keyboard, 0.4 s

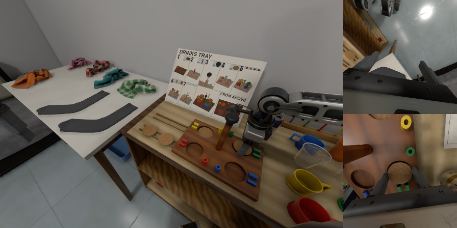R 276 402 274, 0 100 -1, 56 1 83, 64. L -359 201 148, 0 100 0, -98 0 -22, 110. Base. Head -13 41. Camera 445, 0 66 75, 100 0 0

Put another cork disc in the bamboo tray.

R> f2 s1 z12
